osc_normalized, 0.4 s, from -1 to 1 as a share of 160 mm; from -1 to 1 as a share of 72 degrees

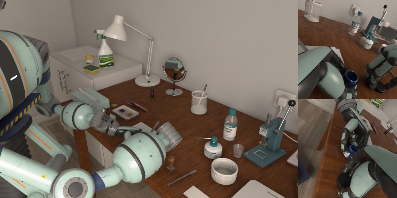R 503 101 765, 0 0 -100, -42 91 0, 33, tips 15 22 125, 24 70 126, 7 70 125, -10 40 66. L 451 178 765, 53 -62 -58, -76 -65 1, 19, tips 16 -23 124, 16 -69 126, 6 -45 63, -10 -43 56. Camera 565 -620 1412, -9 88 -46, 100 9 -3

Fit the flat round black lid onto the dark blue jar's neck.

[-0.002, -0.002, -0.002, 0.000, 0.000, 0.000, 0.66, 0.002, 0.037, -0.008, -0.003, -0.013, -0.007, -0.007, -0.012, -0.003, 0.000, 0.000, 0.000, 0.000, 0.000, 0.000, 0.000, 0.000, 0.000, 0.91, 0.000, 0.000, 0.000, 0.000, 0.000, 0.000, 0.000, 0.000, 0.000, 0.000, 0.000, 0.000]
